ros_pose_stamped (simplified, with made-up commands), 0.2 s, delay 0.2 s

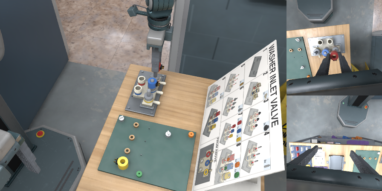R 475 -277 239, 0 0 -100, 0 100 0, 128. L 577 302 114, 0 -1 -100, -15 99 -1, 31. Camera 777 -346 776, -23 59 -78, 93 36 0
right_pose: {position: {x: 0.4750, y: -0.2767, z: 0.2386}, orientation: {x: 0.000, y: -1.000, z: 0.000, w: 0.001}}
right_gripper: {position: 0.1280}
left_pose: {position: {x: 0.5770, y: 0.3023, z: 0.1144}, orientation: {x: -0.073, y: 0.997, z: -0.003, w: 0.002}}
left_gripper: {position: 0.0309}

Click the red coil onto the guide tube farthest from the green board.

right_pose: {position: {x: 0.4751, y: -0.2771, z: 0.2384}, orientation: {x: 0.000, y: -1.000, z: -0.001, w: 0.001}}
left_pose: {position: {x: 0.5737, y: 0.3105, z: 0.1060}, orientation: {x: -0.050, y: 0.999, z: 0.000, w: 0.000}}
left_gripper: {position: 0.0005}
